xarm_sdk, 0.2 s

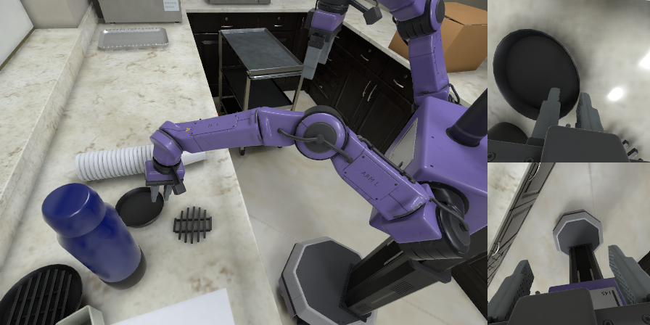R 424 22 372, 0 1 -100, 0 -100 -1, 94. L 676 389 45, 19 23 -96, -59 -75 -30, 23. Camera 302 627 636, 29 -61 -74, -86 -50 7
right.set_servo_cartesian([423.9, 22.1, 372.5, -179.7, -0.1, -0.3])
right.set_gripper_position(850)
left.set_servo_cartesian([676.0, 388.8, 45.4, -162.8, -0.1, -38.5])
left.set_gripper_position(212)

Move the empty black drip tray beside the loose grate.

right.set_servo_cartesian([423.9, 22.3, 372.4, -179.7, -0.1, -0.3])
left.set_servo_cartesian([676.2, 388.6, 43.3, -162.9, -0.1, -38.5])
